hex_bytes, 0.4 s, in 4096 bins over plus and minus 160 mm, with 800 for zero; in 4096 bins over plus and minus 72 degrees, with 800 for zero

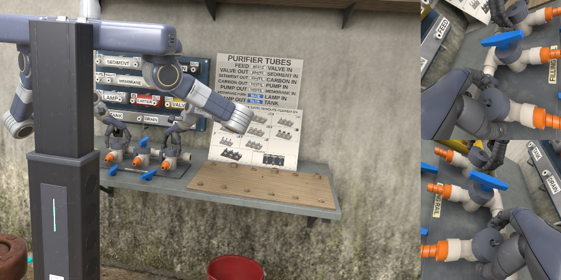R -134 495 1610, 2 100 0, -74 1 67, 64, tips 15 7 124, 24 86 125, 7 86 125, -10 39 65, -22 39 59. L -380 494 1662, 0 100 0, -88 0 -47, 65, tips 15 -7 124, 24 -86 125, 7 -87 125, -10 -40 65, -22 -40 58. Base. Camera 582, 2 26 97, 100 -7 0

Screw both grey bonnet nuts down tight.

8027FE7FB7FD7FB3555508008008008008008008008008008008018108008008008017FC7F98027FE35C542800800800800800800800800800800800800804810819800800800
